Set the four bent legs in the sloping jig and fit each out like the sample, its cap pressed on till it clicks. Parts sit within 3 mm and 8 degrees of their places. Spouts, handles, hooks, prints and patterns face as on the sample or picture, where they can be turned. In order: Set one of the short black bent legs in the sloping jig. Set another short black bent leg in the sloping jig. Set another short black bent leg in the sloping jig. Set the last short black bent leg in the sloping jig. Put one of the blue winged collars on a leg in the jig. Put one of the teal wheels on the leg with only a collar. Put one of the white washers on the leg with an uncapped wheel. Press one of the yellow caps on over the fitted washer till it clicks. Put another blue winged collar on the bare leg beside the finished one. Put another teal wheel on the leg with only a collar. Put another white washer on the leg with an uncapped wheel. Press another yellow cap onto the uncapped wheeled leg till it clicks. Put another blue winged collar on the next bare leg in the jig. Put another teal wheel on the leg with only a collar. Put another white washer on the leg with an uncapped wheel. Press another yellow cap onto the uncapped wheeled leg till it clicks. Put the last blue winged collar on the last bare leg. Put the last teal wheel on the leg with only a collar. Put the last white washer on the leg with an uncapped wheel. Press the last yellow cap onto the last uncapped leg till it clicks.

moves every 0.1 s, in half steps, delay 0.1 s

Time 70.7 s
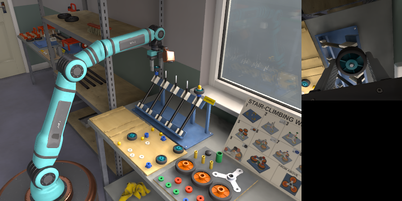C529 R502668650500600500579500561055

hold
R497502500
hold
hold
R497498500500500500514
hold
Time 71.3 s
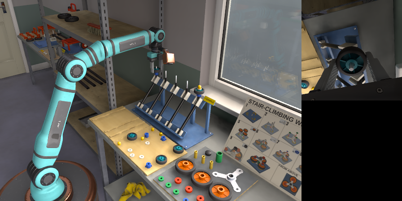C529 R502669650500600500579500561056

hold
hold
R497484500
R497462500
R485438491
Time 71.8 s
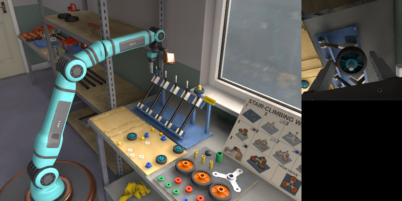C529 R502668650500600500579500561069

R467422478
R445434452
R426466426
R429506400500500500469
R448538386
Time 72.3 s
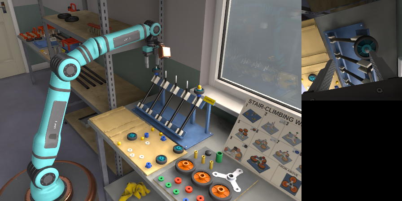C529 R493659640500600500579500561065

R471558378
R486570376
R491574375
R492574374
R494574375
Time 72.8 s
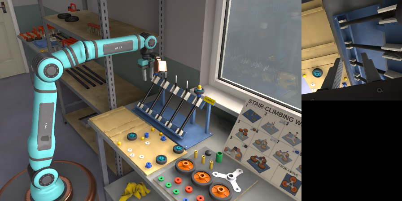C529 R489672615499600501579500561038

R494574375
R494574375
R495574374
R495574374
R495574374
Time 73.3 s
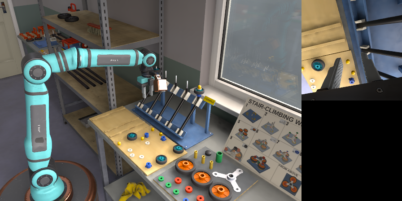C529 R489688590499600501579500561038

R494574375
R494574375
R495574377
R496574376
R495572374
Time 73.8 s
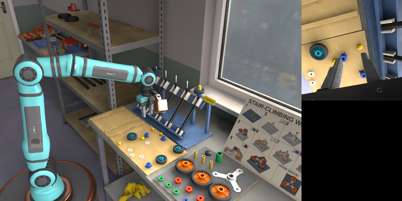C529 R488704565499600501579500561038

R495574374
R495568387
R494556405
R495538432
R496520462
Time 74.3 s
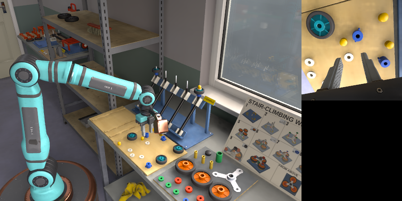C529 R488717543499600501579500561038

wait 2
R499498498
hold
R499500498
R499512498
R500528497499500498500
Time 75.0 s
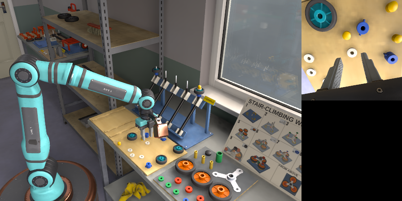C529 R488718541500600500579500561038

R500542497
R500548500
R498538501
R497526500
hold
